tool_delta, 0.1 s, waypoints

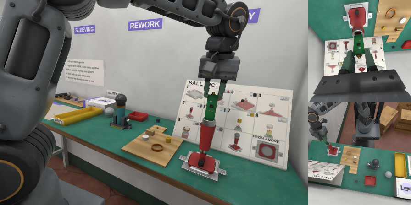R 184 64 420, 10 97 22, -93 1 37, 28. Base. Camera 319, 2 25 97, 100 -7 0

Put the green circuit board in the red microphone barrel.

R508500534501501501495 B500500500
